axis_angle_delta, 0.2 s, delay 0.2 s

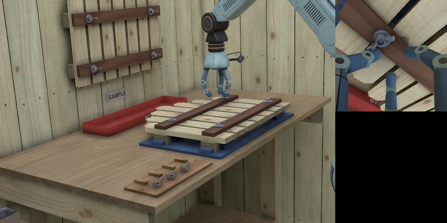R 479 -186 93, -1 0 -100, -12 99 0, 42, tips 0 -26 146, 27 15 147, -27 15 146. Base. Camera -210 1445 467, 47 -85 -24, -88 -47 -6

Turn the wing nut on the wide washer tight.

position: -3.4 -0.9 -0.1; rotation: 0.05 -0.89 0.45 0.2; gripper: 4.7; thumb: 0.0 -0.6 0.1; index: 0.0 0.0 0.0; middle: 0.0 0.0 0.0
base: 0.0 0.0 0.0
